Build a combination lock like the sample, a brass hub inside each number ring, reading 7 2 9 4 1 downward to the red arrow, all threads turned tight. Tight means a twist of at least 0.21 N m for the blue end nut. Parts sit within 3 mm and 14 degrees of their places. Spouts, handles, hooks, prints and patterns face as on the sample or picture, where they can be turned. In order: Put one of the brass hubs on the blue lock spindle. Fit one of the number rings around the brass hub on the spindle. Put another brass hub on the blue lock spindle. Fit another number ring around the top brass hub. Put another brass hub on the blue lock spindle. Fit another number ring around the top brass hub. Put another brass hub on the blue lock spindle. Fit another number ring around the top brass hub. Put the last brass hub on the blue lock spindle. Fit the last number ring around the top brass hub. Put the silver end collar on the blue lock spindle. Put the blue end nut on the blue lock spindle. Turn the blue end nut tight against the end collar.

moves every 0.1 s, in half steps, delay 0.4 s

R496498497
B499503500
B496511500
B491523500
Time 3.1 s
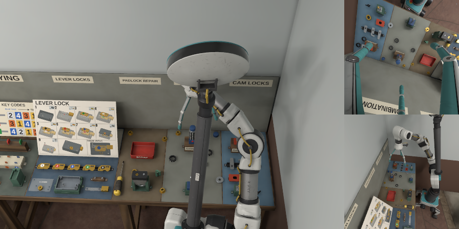C548 R514827545500600500403500523175t500404700i583548700m417548700e563797480

B487536500
B484546500
B481554500
B479559500
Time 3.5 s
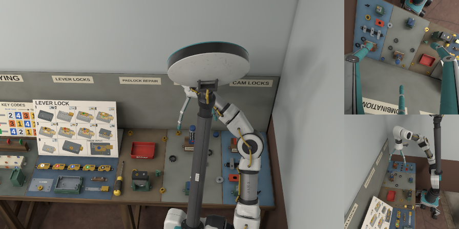C548 R511827544499600500403499523175t500404700i583548700m417548700e558797479

B477561499
B477561499
B477560500
B479557500
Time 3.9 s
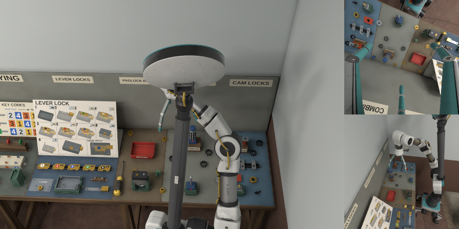C548 R485827542500600500403500523175t500404700i583548700m417548700e533797478

B481552500
B484544500
B488534500
B492523500
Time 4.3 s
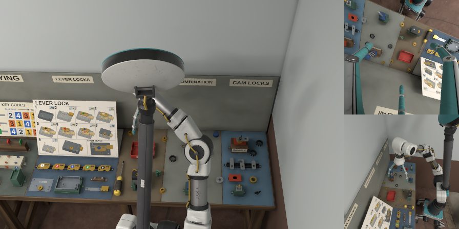C548 R458827539500600500403500523175t500404700i583548700m417548700e508797474

B496512500
hold
hold
hold
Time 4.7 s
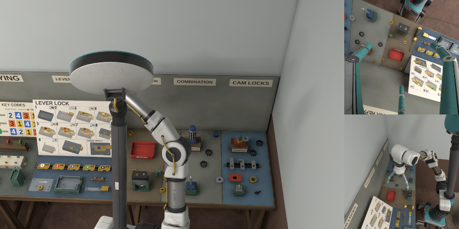C548 R441827537500600500403500523175t500404700i583548700m417548700e493797472

hold
hold
hold
hold
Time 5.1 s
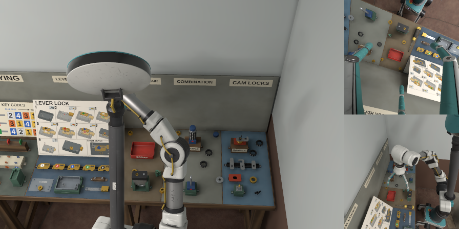C548 R443827537499600500403500524175t500404700i583548700m417548700e493797471

hold
hold
hold
R501502502
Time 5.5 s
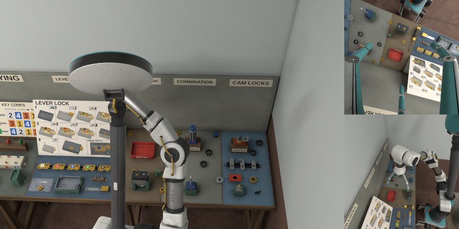C548 R442827537500600500403500523175t500404700i583548700m417548700e491797472

R511516514500498500500
R530540534500496500500
R551572560498492501500e553548550
R573604582498488501500e573570564
R588634595498484501500e588590575
R599658599500482500500e600606574
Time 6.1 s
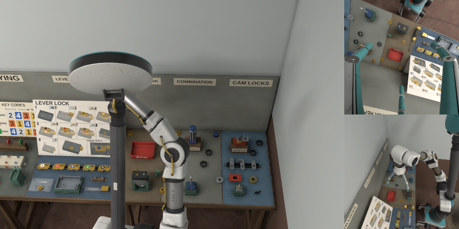C548 R443829539500600500403500523175t500404700i583548700m417548700e493798473

R600670592502480499500e603618570
R597672580502480499500e599622558
R586664563502480499500e590618548
R569642546502484499500e574602533
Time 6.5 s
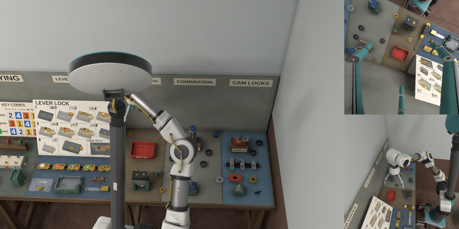C548 R456848552499600499401499515175t500404700i583548700m417548700e506809483

R551608531504488498500e554582525
R530566516504492498500e534554515
R514534506e516530510
hold
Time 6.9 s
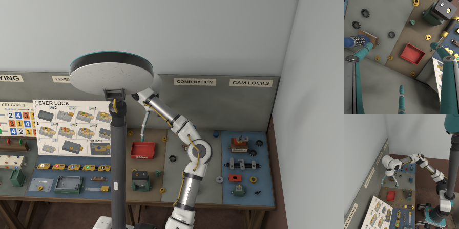C548 R470871563499600499400499506175t500404700i583548700m417548700e521827491

hold
hold
hold
hold
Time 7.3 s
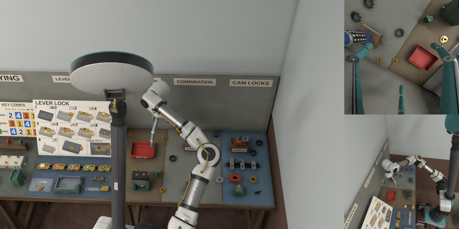C548 R475883566500600500400500501175t500404700i583548700m417548700e525833492

hold
hold
R496496495
R494496496
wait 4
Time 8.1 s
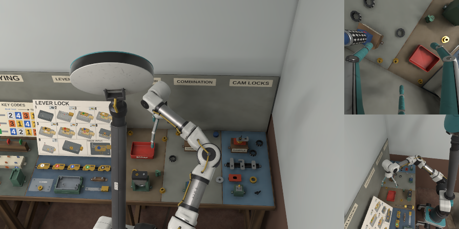C548 R475883566500600500400500501175t500404700i583548700m417548700e525833492

R497496499t500504500i497498500m503498500
R497494499t500509500i492495500m508495500
R499496503t500512500i490494500m510494500
R499500507t500511500i490495500m510495500
R499510512t500511500i490495500m510495500
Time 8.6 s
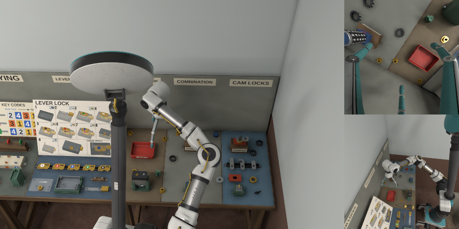C548 R475883566500600500400500501174t500407700i581547700m419546700e525833492

R497518517t500511500i490495500m509495500
R497524521t500511500i491494500m509494500
R499530525t500511500i491494500m509494500
R501536529t500511500i491494500m510494500
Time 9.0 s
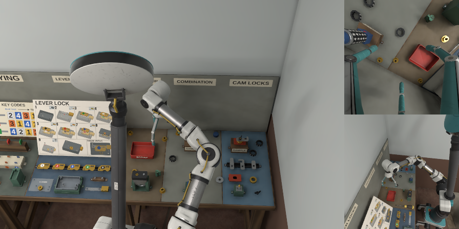C548 R475883568500600500400500501142t500423700i567539700m433539700e525833492

R501542530t500511500i490495500m510495500
R500546531t500511500i490495500m510495500
R499546530t500511500i490494500m510494500e479524521
R498546528t500511500i490494500m510494500
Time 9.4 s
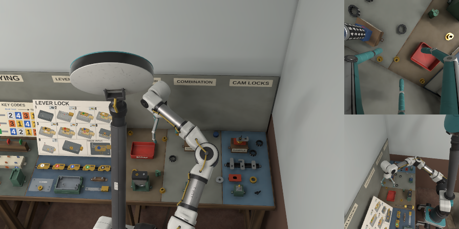C548 R475888572500600500400500501112t500438700i555531700m446531700e523836495

R500544527500500500500t500512500i490494500m510494500
R500540522t500512500i490494500m510494500
R501538520t500512500i489494500m511494500
R499532516t500512500i489494500m511494500
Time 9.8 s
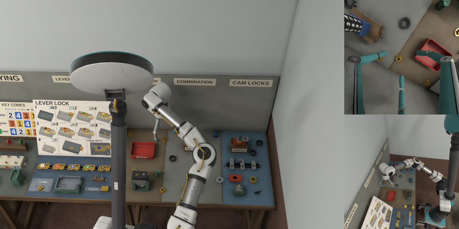C548 R476896577500600500400500501083t500453700i542524700m458524700e521840497

R499526512t500506500i495497500m505497500
R499524507t500504500i495497500m505497500
R497518504t500504499i495497499m505497499
R497512499t500509498i490494497m510494497
